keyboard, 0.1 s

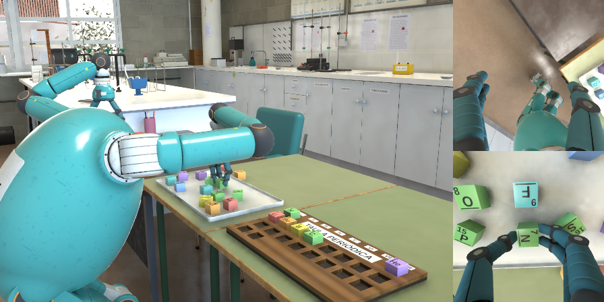R -28 446 1457, 0 100 0, -49 0 87, 31, tips 0 -25 146, 12 23 146, -12 23 147. L -480 273 1693, -1 100 0, 97 1 -25, 126, tips 0 75 145, 12 -74 147, -12 -74 147. Base. Camera 1251, -1 23 97, 100 2 0

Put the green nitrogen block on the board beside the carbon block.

R> r9 s1 x15
